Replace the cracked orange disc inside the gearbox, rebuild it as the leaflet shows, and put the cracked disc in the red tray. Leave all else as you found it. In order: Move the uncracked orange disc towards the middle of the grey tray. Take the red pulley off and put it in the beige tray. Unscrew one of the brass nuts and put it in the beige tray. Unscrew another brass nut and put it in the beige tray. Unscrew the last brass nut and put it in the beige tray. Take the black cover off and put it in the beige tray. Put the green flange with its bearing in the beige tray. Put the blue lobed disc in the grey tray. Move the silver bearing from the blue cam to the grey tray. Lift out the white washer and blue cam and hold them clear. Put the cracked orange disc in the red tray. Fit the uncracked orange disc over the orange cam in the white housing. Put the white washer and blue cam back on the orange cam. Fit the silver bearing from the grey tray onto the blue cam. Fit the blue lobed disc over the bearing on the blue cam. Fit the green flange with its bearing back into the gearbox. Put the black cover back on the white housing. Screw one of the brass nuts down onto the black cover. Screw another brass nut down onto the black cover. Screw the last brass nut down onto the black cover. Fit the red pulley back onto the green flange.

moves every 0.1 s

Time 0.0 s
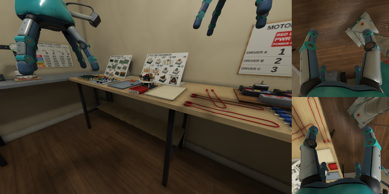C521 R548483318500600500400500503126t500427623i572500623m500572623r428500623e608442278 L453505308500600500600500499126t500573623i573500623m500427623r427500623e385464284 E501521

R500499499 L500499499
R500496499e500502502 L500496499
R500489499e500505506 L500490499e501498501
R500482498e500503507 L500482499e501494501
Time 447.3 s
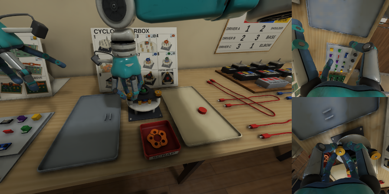C538 R486552314500600500584500555026t500480623i518500622m500520624r479500623e558490306 L425532301500600500591501459062t500537623i596500608m500462623r405500610e371473254 E490538

Ri507500501m500507499r495500500
Rm500505500
Rm500502500
R500497499
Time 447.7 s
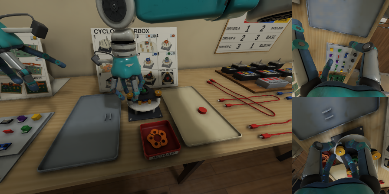C538 R486552314500600500584500554038t500475623i525500623m500526623r475500623e558490306 L425532301500600500591501459062t500537623i596500608m500462623r405500610e371473254 E490538

R502488499500499500500
R505480499500496500500
R517480500500486500500
R530485500500475500500
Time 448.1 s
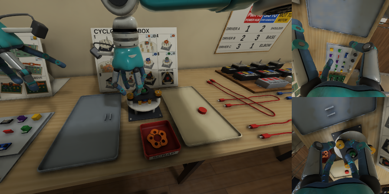C538 R489546314500600500578500563038t500475623i525500623m500526623r474500623e562487307 L425532301500600500591500459062t500537623i596500608m500462623r405500610e371473254 E490538

R541491500500466500500
R547496500500461500500
R549498500500458499500
R548499500500458499500e544488495
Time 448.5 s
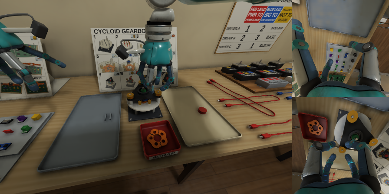C538 R509544315500600501532500595038t500475623i525500623m500526623r474500623e581484307 L425532301500600500591500459062t500537623i596500608m500462623r405500610e371473254 E490538

R548500501500459500500
R548502501500462500500
R546509500499468499500
R543517500500475499500
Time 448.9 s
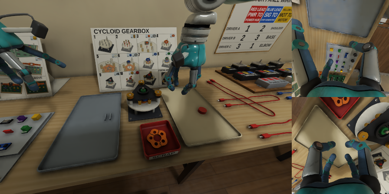C538 R529546315500600500477500597038t500475623i525500623m500526623r474500623e600480302 L425532301500600500591501459062t500537623i596500608m500462623r405500610e371473254 E490538

R541523501500481500500
R539526501500485500500
R536525501500487500500
R532522500500489500500
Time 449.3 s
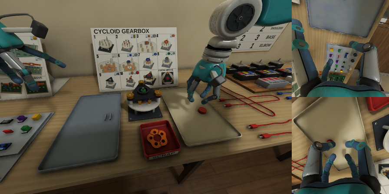C538 R545556316500600500455500589038t500475623i525500623m500526623r474500623e614482295 L425532301500600500591501459062t500537623i596500608m500462623r405500610e371473254 E490538

R527518500500491500500
R521514500500493500500
R511507500
R503501500
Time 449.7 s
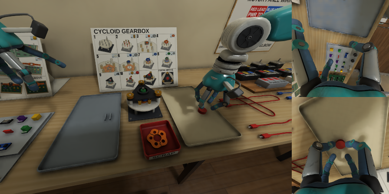C538 R556564316500600500444500583038t500475623i525500623m500526623r474500623e619483291 L425532301500600500591501459062t500537623i596500608m500462623r405500610e371473254 E490538

R500499500
hold
hold
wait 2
R499506499
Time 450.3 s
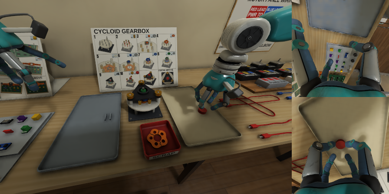C538 R556564316500600500444500583038t500475623i525500623m500526623r474500623e619483291 L425532301500600500591501459062t500537623i596500608m500462623r405500610e371473254 E490538

R499513500e496506502
R500515500e496506502
R500513500
R500510499
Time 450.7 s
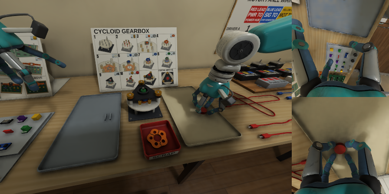C538 R556571316500600500444500583038t500475623i525500623m500526623r474500623e618486291 L425532301500600500591501459062t500537623i596500608m500462623r405500610e371473254 E490538

R501506499
hold
R500500499
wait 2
Rt500504500i496500500m500496500r504500500
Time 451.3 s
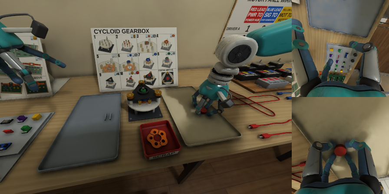C538 R556572317500600500444500583038t500475623i525500623m500526623r474500623e617487291 L425532301500600500591501459062t500537623i596500608m500462623r405500610e371473254 E490538

Rt500505500i495500500r505500500
Rt500505500i495500500m500495500
Rt500505500i495500500m500495500r506500500
Rt500505500i495500500m500495500r506500500
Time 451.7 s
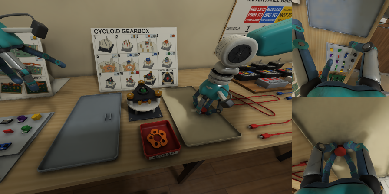C538 R556572317500600500444500583027t500481623i520500623m500521623r477500624e617487291 L425532301500600500591501459062t500537623i596500608m500462623r405500610e371473254 E490538

Rt500505500i495500500m500495500r507500499
Rt500499500i499500500m500500499r508500499
Rt500499499m500500499r508500499
Rt500505498i494500498m500494498r505500498
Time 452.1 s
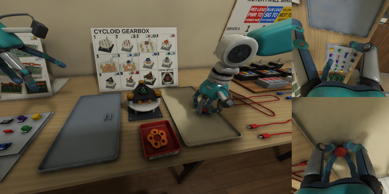C538 R556572317500600500444500583027t500481624i519500624m500521623r480500624e617487291 L425532301500600500591501459062t500537623i596500608m500462623r405500610e371473254 E490538

Rt500511496i486500494m500486495r513500494
Rt500515494i480500490m500480491r520500490
Rt500515493i479500489m500478489r522500489
R500498499t500514493r521500489
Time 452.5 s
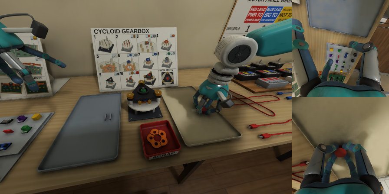C538 R556572316500600500444500583021t500484623i516500623m500519623r481500623e617487291 L425532301500600500591501459062t500537623i596500608m500462623r405500610e371473254 E490538

R500496499r520500489
R500492500i481500489
R500489500
R500487499
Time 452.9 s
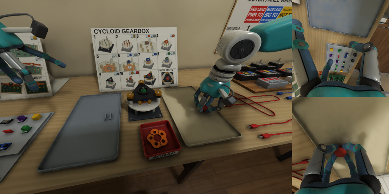C538 R556569316500600500444500583021t500484623i516500623m500519623r481500623e618486291 L425532301500600500591501459062t500537623i596500608m500462623r405500610e371473254 E490538

R500486499
R500485499
R500490500
Ri482501491m499479489r519501490
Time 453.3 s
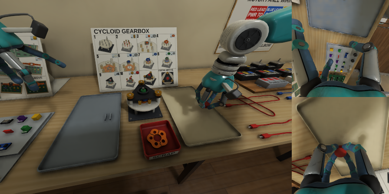C538 R556565317500600500444500583021t500484623i515500622m500519623r481500623e619483291 L425532301500600500591501459062t500537623i596500608m500462623r405500610e371473254 E490538

hold
hold
R491491500500499500500i484501491m499479489r520501490
R481483501500497500500i484501491m499480489r520501490
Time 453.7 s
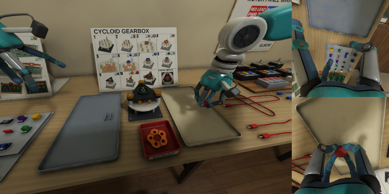C538 R554563317500600500444500583020t500484623i514500622m500517622r481500623e618483292 L425532301499600500591501459062t500537623i596500608m500462623r405500610e371473254 E490538

R472476502500496500500i484501491m499481490r520501490
R466471502500495500500i484501492m498481490r519501491
R461468503500494499500i484501492m498481490r519501491
R457469504500494499500i484501492m498481490r519501491
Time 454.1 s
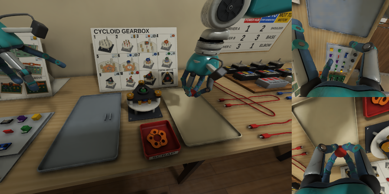C538 R537550318500600500437500577019t500484623i514500622m500517622r482500623e608480299 L425532301499600500591501459062t500537623i596500608m500462623r405500610e371473254 E490538

R453472504500493500500t500514492i484501491m498481489r519501490e460489520
R452477504501491500500i485501491m498481489r519501490e457490518
R450482504501490500500i485501491m498481489r519501490
R449487504500490500500i485501492m498481490r519501491
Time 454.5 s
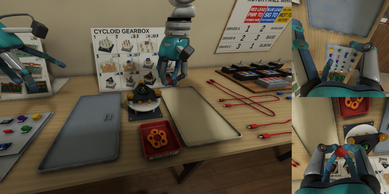C538 R516542320500600500427500568019t500485623i514500622m500517622r482500623e589477306 L425532301499600500591501459062t500537623i596500608m500462623r405500610e371473254 E490538

R451490505500491500500i485501492m497481490r519501491
R456493504500492501500i485501492m497481490r519501491
R468499502501493501500i485501492m497481489r519501490
R480505501501496500500t499514492i485501492m497481489r519501490
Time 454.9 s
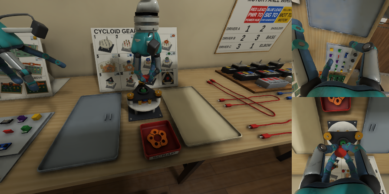C538 R499541322500600500420500559019t500485623i514500622m500517622r482500623e571477309 L425532301500600500591501459062t500537623i596500608m500462623r405500610e371473254 E490538

R491505500500498500500t499514492i485501492m497481489r519501490
Rt499514492i485501492m497481489
Rt499514492i485501492m497481489
Ri485501493m497481490
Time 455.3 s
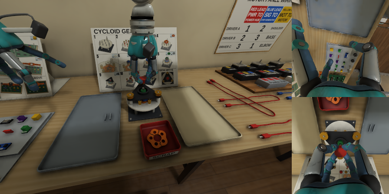C538 R497542322500600500419500559019t500485623i514500622m500517622r482500623e569479309 L425532301500600500591501459062t500537623i596500608m500462623r405500610e371473254 E490538

Ri486501493m496481490
R500499500t499514492m496480489
Rt499514492m496480489
Rt499514492i486501493m496480489r518501491
Rt499514492m496480489
Rt499514492m496480489
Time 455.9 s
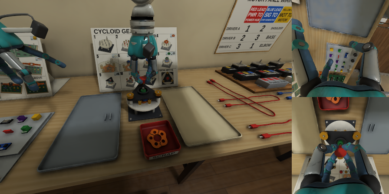C538 R497542322500600500419500559019t500485623i514500622m500517622r482500623e569479309 L425532301500600500591501459062t500537623i596500608m500462623r405500610e371473254 E490538

R500499499t499514492m496480489
R500504499t499514492m496480489
R500509498t499514492m496480489
R501509498t499514492m496480489
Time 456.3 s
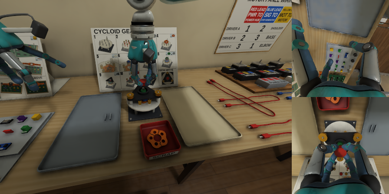C538 R497545322500600500419500559019t500485623i514500622m500517622r482500623e568480309 L425532301500600500591501459062t500537623i596500608m500462623r405500610e371473254 E490538

R501507499t499514492i487500493m496480489
R500505499t499515492m496480489
R500504499t499515492m496480489
R500504499t499515492i487500494m495480489
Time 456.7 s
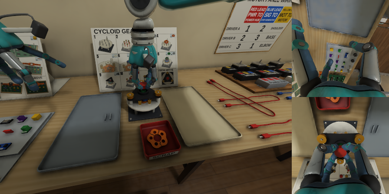C538 R497547322500600500419500559019t500485623i514500622m500517622r482500623e568482308 L425532301500600500591501459062t500537623i596500608m500462623r405500610e371473254 E490538

R500504499t499515492m495480489
R500502499t499515492m495480489
R500502500t499515492m495480489
Rt499515492i488500494m495480489
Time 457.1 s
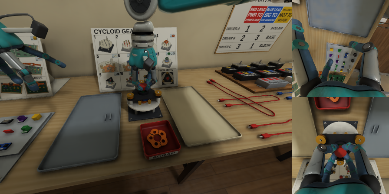C538 R497549322500600500419500559019t500485623i514500622m500517622r482500623e568483308 L425532301500600500591501459062t500537623i596500608m500462623r405500610e371473254 E490538

Rt499515492m495480489
Rt499515492m495480489
Rt499515492m495480489 L500499500
Rt499515492m495480489
Rt499515492m495480489
Rt499515492m495480489
Rt499515492i489500495m495480489
Rt499515492m495480489
R500500499t499515492m495480489r517500492
R500499499t499515491m495480488
R500498500t499515491m495480488
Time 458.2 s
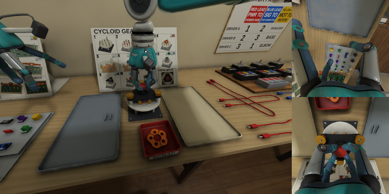C538 R497549322500600500419500559019t500485623i514500622m500517622r483500622e568483308 L425532301500600500591501459062t500537623i596500608m500462623r405500610e371473254 E490538

Rt499515491m495480488
Rt499515491m495480488
Rt499515491m495480488
R500499499t499515491m495480488
Rt499515491m495480488
R501499499t499515491m495480488
R501499500t499515491m495480488
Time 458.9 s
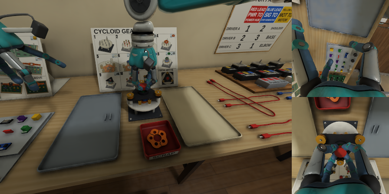C538 R497549322500600500419500559019t500485622i514500622m500517622r483500622e568483308 L425532302500600500591501459062t500537623i596500608m500462623r405500610e371473254 E490538

R500499499t499515491m495480488r515500493
Rt499515491m495480488
Rt499515491m495479488
R501499499t499515491m494479488
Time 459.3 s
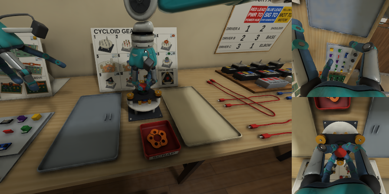C538 R497549322500600500419500559019t500485622i514500622m500517622r483500622e568483308 L425532302500600500591501459062t500537623i596500608m500462623r405500610e371473254 E490538

Rt499515491m494479488
R500499500t499515492m494479488
R499500499t499515492i490500496m494479488
R500501499t499515491m494479488
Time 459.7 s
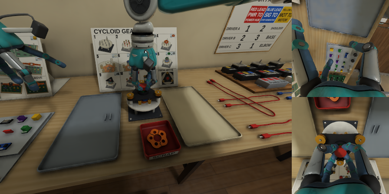C538 R497549322500600500419500559019t500485622i514500622m500517622r483500622e568483308 L425532302500600500591501459062t500537623i596500608m500462623r405500610e371473254 E490538

Rt499516491m494479487
Rt499516491m494479487
Rt499516491m494479487
Rt499516491m494479487r514500493
Rt499516491m494479487
Rt499516491m494479487
Rt499516491m494479487
R500499499t499516492m494479488
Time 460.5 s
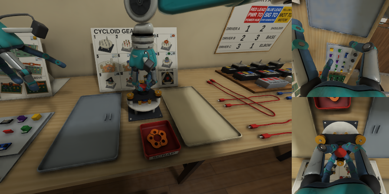C538 R497549322500600500419500559019t500485622i514500622m500517622r483500622e568483308 L425532302500600500591501459062t500537623i596500608m500462623r405500610e371473254 E490538

R500500499t499516492m494479488r514500494
R500501499t499516491m494479487
R500502499t499516491m494479488
Rt499516491m494479488
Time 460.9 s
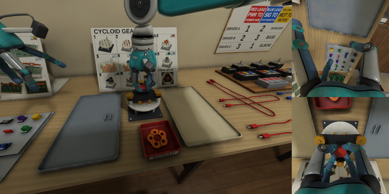C538 R497550322500600500419500559019t500485623i514500622m500517622r483500623e568484308 L425532302500600500591501459062t500537623i596500608m500462623r405500610e371473254 E490538

Rt499516491m494479488
Rt499516491m494479488
Rt499516491m494479488
Rt499516491m494479488
Rt499516491m494479488
Rt499513493i492500497m498483491r511500496
Rt500505498i497500499m498493497r504500499
Rt500499500i501500500m500501500r499500500
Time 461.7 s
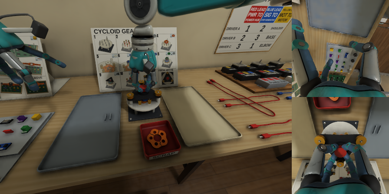C538 R497550322500600500419500559020t500484623i514500623m500517622r483500623e568484308 L425532302500600500591501459062t500537623i596500608m500462623r405500610e371473254 E490538

Rt500498500i502500500m500502500r498500500
Rt500497500i503500500m500503500r497500500
Rt500496500i503500500m500503500r497500500
Rt500492500i509500500m500507500r493500500
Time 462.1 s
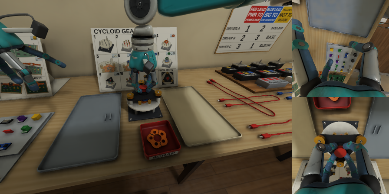C538 R497550322500600500419500559029t500480623i519500623m500522623r479500623e568484308 L425532302500600500591501459062t500537623i596500608m500462623r405500610e371473254 E490538

Rt500494500i510500500m500508500r492500500
Ri507500500m500506500r494500500
Ri502500500m500501500r499500500
Rm500498500
R500495500
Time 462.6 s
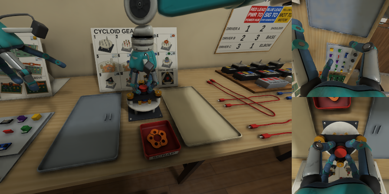C538 R497551322500600500419500559039t500475623i526500623m500527623r473500623e568484308 L425532302500600500591501459062t500537623i596500608m500462623r405500610e371473254 E490538

R500492501
R500489501
R500488501
R500491500
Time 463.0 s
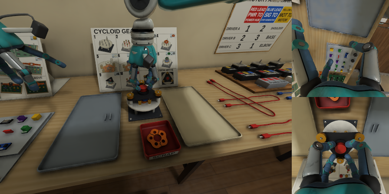C538 R497547323500600500419500559038t500475623i526500623m500526623r474500623e568482308 L425532302500600500591501459062t500537623i596500608m500462623r405500610e371473254 E490538

R500496499
hold
hold
Rt500505500i496500500m500496500r505500500
hold
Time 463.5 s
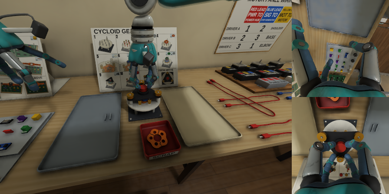C538 R497546323500600500419500559034t500477623i524500623m500524623r476500623e568481308 L425532302500600500591501459062t500537623i596500608m500462623r405500610e371473254 E490538

Rt500505500i496500500m500496500r505500500
Rt500505500i496500500m500496500r505500500
Rt500505500i496500500m500496500r505500500
Rt500505500i495500500m500496500r505500500
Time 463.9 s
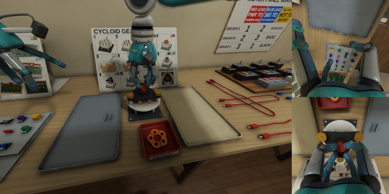C538 R497546323500600500419500559023t500483623i519500623m500520623r482500623e568481308 L425532302500600500591501459062t500537623i596500608m500462623r405500610e371473254 E490538

Rt500505500i495500500m500496500r505500500
Rt500505500i495500500m500496500r505500500
Rt500505500i495500500m500496500r505500500
Rt500505500i495500500m500495500r506500500
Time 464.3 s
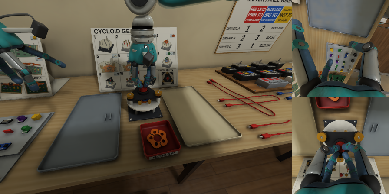C538 R497546323500600500419500559014t500489623i515500623m500516623r486500623e568481308 L425532302500600500591501459062t500537623i596500608m500462623r405500610e371473254 E490538

Rt500505500i495500500m500495500r506500500
Rt500505500i495500500m500495500r506500500
Rt500505500i495500500m500495500r506500500
Ri494500500m500495500r507500499
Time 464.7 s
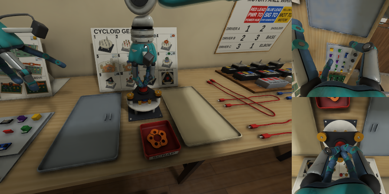C538 R497546323500600500419500559003t500494624i509500624m500510623r492500625e568481308 L425532302500600500591501459062t500537623i596500608m500462623r405500610e371473254 E490538

R500500499t500504499i494500500m500495500
R500502499i494500499m500494500e500498500
R500503499t500504498i495500498m500497499r506500497
R500505499t500507496i491500495m500494496r510500495
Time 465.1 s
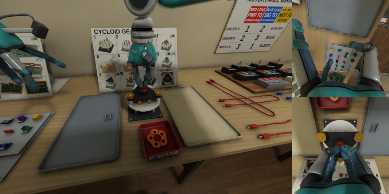C538 R497547323500600500419500559000t500494625i508500625m500508624r492500625e568481309 L425532302500600500591501459062t500537623i596500608m500462623r405500610e371473254 E490538

R500506500
R501508499m500494496r510500495
R500510499m500494497
R500511499
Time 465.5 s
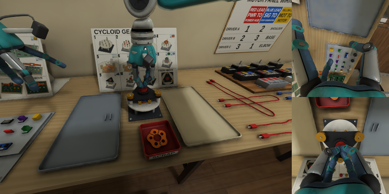C538 R497547323500600501419500559000t500494624i508500624m500507623r493500624e568481309 L425532302500600500591501459062t500537623i596500608m500462623r405500610e371473254 E490538

R500511498t500509495i488500494m500490495r513500493
Rt500517489i477500484m500479486r524500484
R500509498t500524482i467500473m500470475r534500472
R500505498t500524482i467500473r534500472
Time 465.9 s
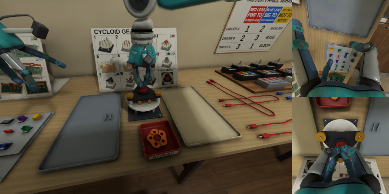C538 R497547323500600501419500559000t500496623i506500623m500505622r494500624e567481309 L425532302500600500591501459062t500537623i596500608m500462623r405500610e371473254 E490538

R500501497
R500496497
R500494498m500472477
R500494499
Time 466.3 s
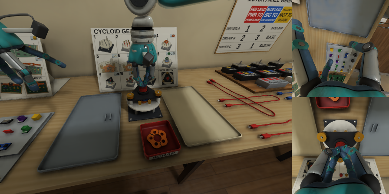C538 R497546323500600500419500559000t500496623i506500623m500505622r494500624e568481308 L425532301500600500591501459062t500537623i596500608m500462623r405500610e371473254 E490538

hold
hold
hold
R505491499t500520485i471500477m500475480r530500476
R512484499t500503494i490500490m500492492r511500490
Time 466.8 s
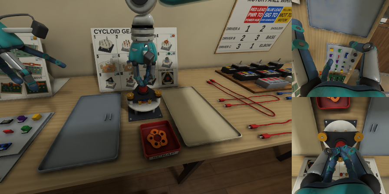C538 R498545323500600500419500559000t500496623i506500623m500505622r494500624e569480309 L425532302500600500591501459062t500537623i596500608m500462623r405500610e371473254 E490538

R523484499t500481499i515500499m500516500r485500499
R534488499t500476500i526500500m500527501r473500500
R542489500t500476501
R545488500r483500501
